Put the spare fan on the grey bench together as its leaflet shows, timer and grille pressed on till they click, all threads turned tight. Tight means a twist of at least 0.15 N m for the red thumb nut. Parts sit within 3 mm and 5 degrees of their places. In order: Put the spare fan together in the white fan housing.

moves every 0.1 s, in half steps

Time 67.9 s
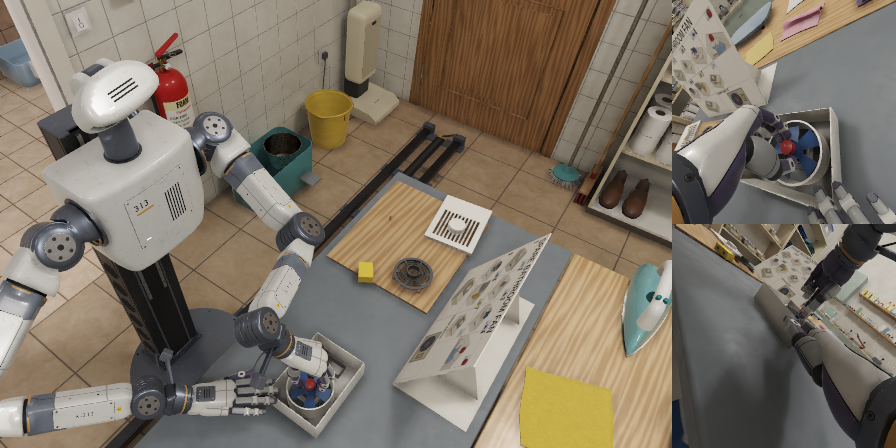C548 R445791375542590506589457515030t555604574i527643597m504654601r482645597l461621587e328735344 L485772379499600500400499502027t515475624i524432626m506433626r490459566l478461560e477741460

Rm499494507 L504502500502476499500t500495500i500506500m500506500e497480481
Ri493496504 L504500498500494500500t500494500i500506500m500506500
Rm500493507 L504500498500506500500t500494500i500506500m500501500e513484502
Rm500494506 L501502497500512500500t500499499m500500499e516486510
Rm500494506r508497504 L502502499500540500500t500494498i499503499m500504498e538478530
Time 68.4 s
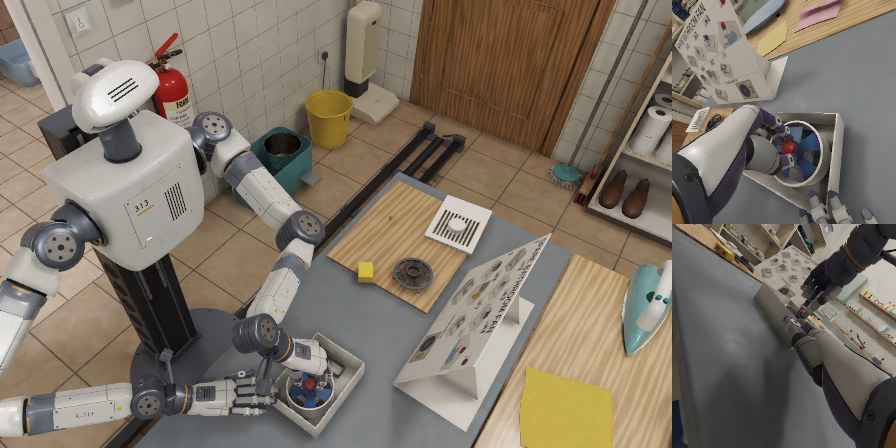C548 R445791375542590506589457515029t555604574i527643597m504653602r482644598l461621587e328735344 L485772379500600500400500496018t515471625i524439626m506437626r490459566l478461560e478737458

Ri493496504m499494506 L502502499500578500500t501490497i499504498m500507497r500500497l501499498
L503502501501606502500
Rr508498502 L503502501501618502500t501489497i499505498r500500497l501499497
Rm499494507r508497503 L502502499500618500500t500488497m499506498r500500497l501500497
L502502499500618500500t499487496i499506498m499507498
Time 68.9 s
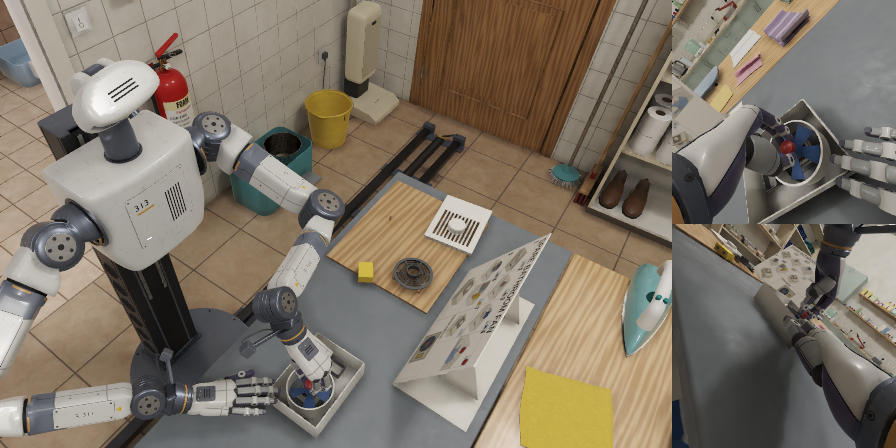C548 R445791375542590506589457514029t555604574i527643597m504653602r482645598l461622587e328735344 L485773379500600501431499572016t516470625i524439625m506439625r490459563l479460556e491735476

Rr508498502 L502500499498612501500r500500497l500500498
Ri493496505m499494507 L504502498499606503500r500500497l500500498
L504502498499600503500m500507497l500500498
L504500498498596501500r500499497l500499498
Ri493497503m500494507r508498501 L504502498498596501500
